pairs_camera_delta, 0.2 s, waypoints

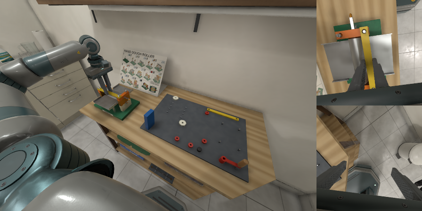R 560 252 259, 0 72 70, 29 67 -69, 128. L -311 -88 658, 0 72 70, -48 61 -63, 20. Base. Head 29 44. Camera 546, 0 -72 -70

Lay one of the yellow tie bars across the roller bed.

R: position x=+0 y=+0 z=+0 rotation rx=+0.0 ry=+0.0 rz=+0.0 | L: position x=+0 y=+1 z=+1 rotation rx=+0.0 ry=+0.4 rz=+0.3 grip=+12 | base forward=+0 left=+0 turn_left=+0.0 | head pan=-0.1 tilt=+0.0
